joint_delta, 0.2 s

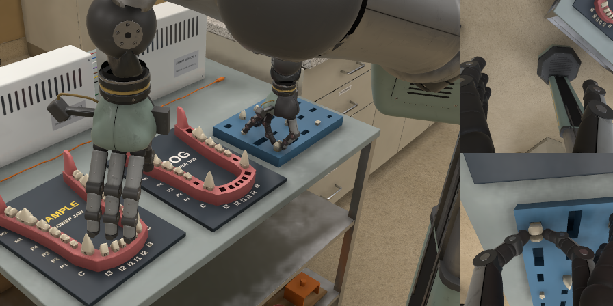R joints 24 80 -73 108 -45 -23 137, 282 -439 56, -1 0 -100, 87 -50 0, 16, tips 0 -18 145, 23 95 135, 0 16 147, -23 95 136. L joints 133 60 -128 126 -78 17 -119, 425 317 403, 0 0 -100, 0 -100 0, 126, tips 0 76 145, 23 -74 147, 0 -74 147, -23 -74 147. Torso joints 901. Base. Camera 203 929 882, 13 -83 -54, -98 -18 5

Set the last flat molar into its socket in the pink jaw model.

R504509505511490502507485t500502499i500500500m500496499r500504497 B500500500
